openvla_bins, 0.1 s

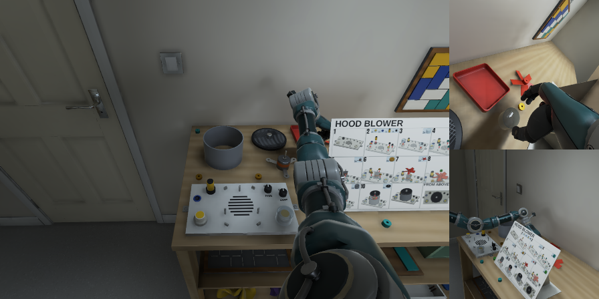R 360 -41 870, 2 76 66, 96 -19 19, 57, tips 15 11 125, 24 83 125, 6 83 125, -10 40 66, -22 39 59. Base. Head -46 40. Camera 1493, 0 -76 -65

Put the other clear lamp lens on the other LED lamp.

128 128 129 128 128 128 151 128 128 128 128 128 128 128 128 128 128 128 128 128 128 128 128 128 128 128 128
